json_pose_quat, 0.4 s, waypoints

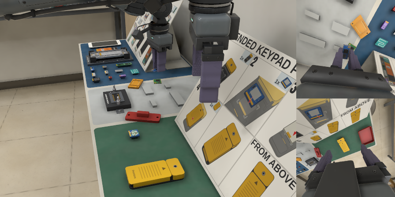R 426 -181 249, 0 0 -100, 0 -100 0, 94. L 355 319 71, 0 0 -100, -44 90 1, 21. Base. Camera 342 -659 475, -3 88 -48, 100 2 -2
{"right": {"position": [0.426, -0.181, 0.249], "rotation": [0.000, -1.000, 0.000, 0.000], "gripper": 0.094}, "left": {"position": [0.355, 0.319, 0.071], "rotation": [0.002, 0.228, -0.974, -0.002], "gripper": 0.021}, "base": [0.000, 0.000, 0.000]}

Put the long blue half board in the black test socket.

{"left": {"position": [0.298, 0.269, 0.072], "rotation": [0.004, -0.130, -0.991, 0.001], "gripper": 0.019}}
